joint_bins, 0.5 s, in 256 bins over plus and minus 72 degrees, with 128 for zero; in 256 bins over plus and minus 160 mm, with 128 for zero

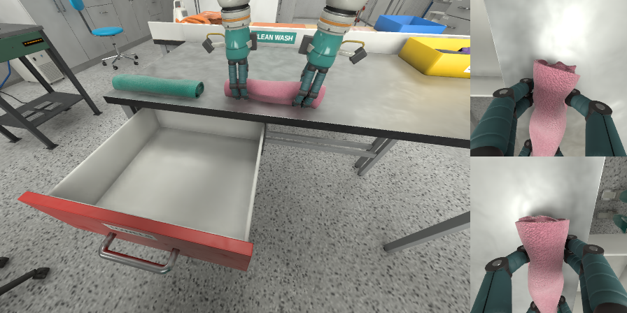R joints 92 17 -104 33 119 -64 -152, 614 -67 820, 4 11 -99, -100 0 -4, 21, tips 0 -24 146, 12 14 147, -12 14 147. L joints 91 19 -100 32 115 -64 -154, 622 89 820, 5 -11 -99, 100 0 5, 21, tips 0 24 146, 12 -15 147, -12 -14 146. Torso joints 483. Base. Head 12 48. Camera 185 16 1037, 66 14 -74, 21 -98 0

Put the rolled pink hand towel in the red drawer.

134 136 128 143 126 129 136 39 128 128 128 128 128 128 128 128 128 136 136 122 145 131 130 136 38 128 128 128 128 128 128 128 128 128 128 128 128 128 128 128
